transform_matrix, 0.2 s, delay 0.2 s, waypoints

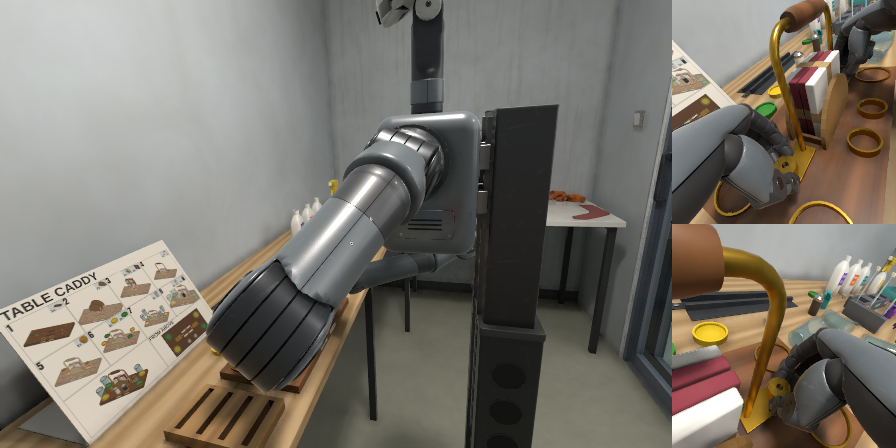R 391 -134 49, 32 12 -94, 54 -84 7, 16, tips 17 31 123, 25 67 125, 6 61 123, -14 42 57. L 399 100 49, -19 -30 -94, -74 67 -7, 17, tips 18 -31 123, 25 -65 124, 6 -64 123, -13 -40 59. Base. Camera 16 722 545, 30 -91 -27, -95 -29 -6
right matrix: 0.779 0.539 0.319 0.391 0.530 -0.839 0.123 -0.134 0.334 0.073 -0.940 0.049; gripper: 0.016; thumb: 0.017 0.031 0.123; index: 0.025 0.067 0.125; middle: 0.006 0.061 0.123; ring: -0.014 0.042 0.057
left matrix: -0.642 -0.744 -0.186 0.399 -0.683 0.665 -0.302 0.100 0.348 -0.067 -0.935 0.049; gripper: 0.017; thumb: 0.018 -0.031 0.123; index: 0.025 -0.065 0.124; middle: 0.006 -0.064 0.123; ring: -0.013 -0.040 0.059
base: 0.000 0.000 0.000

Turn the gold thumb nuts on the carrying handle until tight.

right matrix: 0.778 0.536 0.327 0.395 0.526 -0.841 0.129 -0.132 0.344 0.072 -0.936 0.049; gripper: 0.001; thumb: 0.030 0.065 0.107; index: 0.023 0.044 0.116; middle: 0.006 0.049 0.119; ring: -0.013 0.042 0.056
left matrix: -0.708 -0.672 -0.215 0.399 -0.614 0.737 -0.282 0.098 0.348 -0.067 -0.935 0.049; gripper: 0.004; thumb: 0.021 -0.063 0.108; index: 0.024 -0.050 0.119; middle: 0.006 -0.049 0.116; ring: -0.013 -0.042 0.057
